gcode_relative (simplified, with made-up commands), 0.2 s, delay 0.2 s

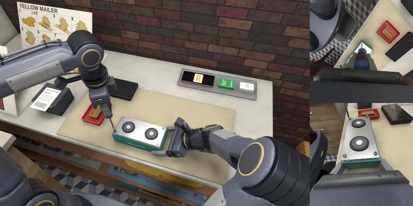R 412 -36 826, -3 81 -58, 100 4 0, 90. L 369 119 1023, -1 0 -100, 82 57 -1, 29. Base. Camera 69 -184 1542, 56 25 -79, 37 -93 -4

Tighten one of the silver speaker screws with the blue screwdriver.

T1 G91 G1 X0.0 Y0.0 Z0.0 A0.0 B0.0 C0.0 S79.8
T2 G91 G1 X2.0 Y-0.5 Z0.5 A0.1 B0.2 C22.7 S0.0
